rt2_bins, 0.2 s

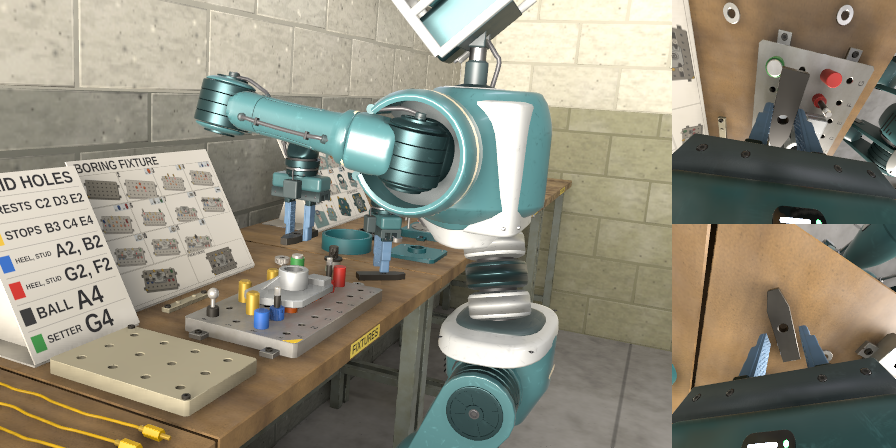R 282 -289 35, 0 0 -100, -63 78 0, 42. L 377 -58 133, 1 0 -100, -100 3 -1, 30. Base. Camera -266 1133 431, 42 -89 -20, -90 -44 6

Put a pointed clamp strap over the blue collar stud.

0 128 128 128 128 128 128 158 91 127 127 128 127 131 208 128 128 128
